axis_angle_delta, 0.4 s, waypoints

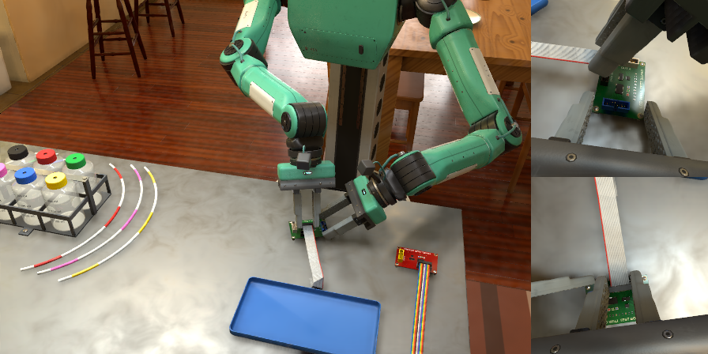R 769 156 49, 35 21 -91, 51 -86 0, 24. L 727 184 17, 43 -70 -57, -86 -52 0, 54. Camera 1515 430 745, -72 -36 -59, -43 90 -2

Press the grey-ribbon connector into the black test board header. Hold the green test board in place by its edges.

right position: 0.0 0.1 -0.7; rotation: -0.10 0.64 0.76 0.6; gripper: 0.0
left position: 0.0 0.0 0.0; rotation: -0.43 0.82 0.37 0.1; gripper: 4.4
